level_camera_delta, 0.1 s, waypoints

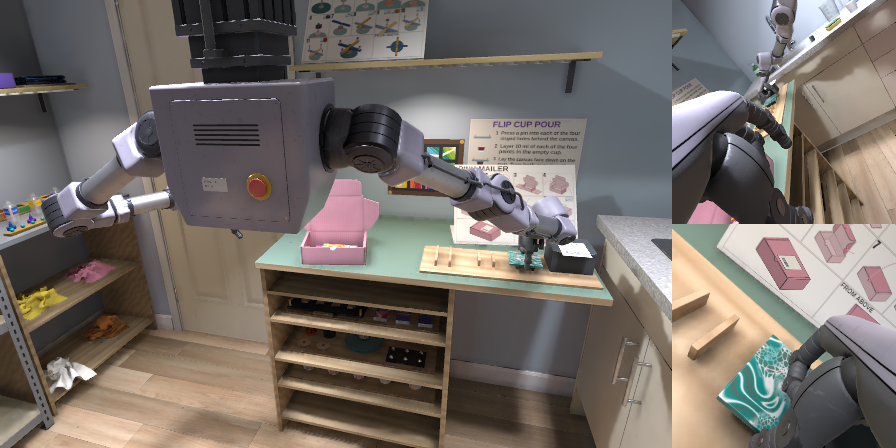R 570 589 1170, 0 100 -1, 16 1 99, 50, tips 18 6 125, 20 32 78, 5 110 125, -11 40 66, -27 38 59. L -266 435 1116, 34 94 -3, -94 34 8, 40, tips 15 -9 124, 24 -84 126, 5 -44 74, -11 -40 66, -27 -37 60. Base. Camera 1448, -1 36 93, 100 4 0

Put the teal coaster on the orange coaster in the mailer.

R500500500500500500486t500514500i500500501m500485502r500500499l500500500 L500500500500500500501t500500500i500500500m500500500r500500500l500500500 B500500500
